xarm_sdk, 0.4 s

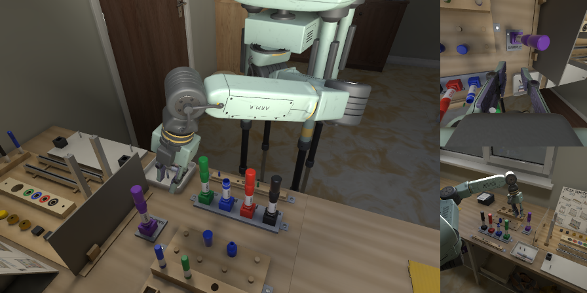R 733 1 915, 5 -29 -95, 20 -93 30, 29. Base. Camera 1020 357 1355, -64 -46 -62, -57 82 -2
arm.set_servo_cartesian([732.8, 1.3, 915.3, 162.7, 0.5, 11.7])
arm.set_gripper_position(203)
base.move(0.0, 0.0, 0.0)

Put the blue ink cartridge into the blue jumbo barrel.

arm.set_servo_cartesian([815.8, 49.2, 905.3, 173.9, -0.1, 12.0])
